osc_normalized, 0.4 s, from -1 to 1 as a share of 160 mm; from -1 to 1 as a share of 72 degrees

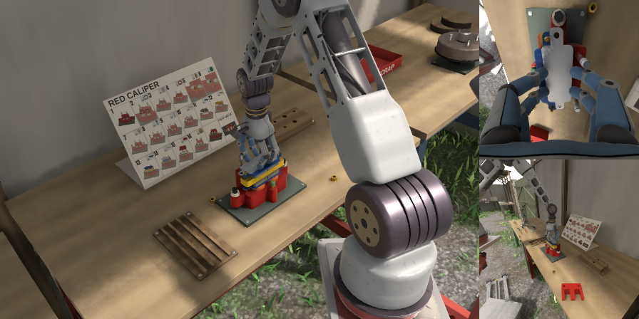R 413 -504 960, -1 1 -100, 70 -72 -1, 33, tips 18 -24 147, 18 25 147, -18 25 146, -18 -25 147. Base. Camera 420 529 1752, 4 -79 -61, -100 -1 -5

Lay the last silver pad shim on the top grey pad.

[0.002, -0.002, 0.001, 0.000, 0.000, 0.000, 0.78, 0.000, 0.088, -0.038, 0.000, -0.133, -0.064, 0.000, -0.134, -0.057, 0.000, 0.130, -0.062, 0.000, 0.000, 0.000]
